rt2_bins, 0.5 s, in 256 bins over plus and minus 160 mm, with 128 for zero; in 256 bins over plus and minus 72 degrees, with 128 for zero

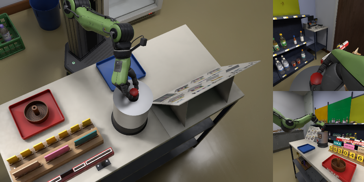R 649 -457 1111, 54 10 -83, 19 -98 0, 14, tips 15 27 124, 16 68 126, 6 44 63, -10 43 55. Base. Camera 918 -890 2058, -24 41 -88, 76 64 9

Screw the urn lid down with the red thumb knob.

0 130 128 128 116 177 170 200 126 114 131 127 144 132 128 128 128 128 128 128 128 128 128
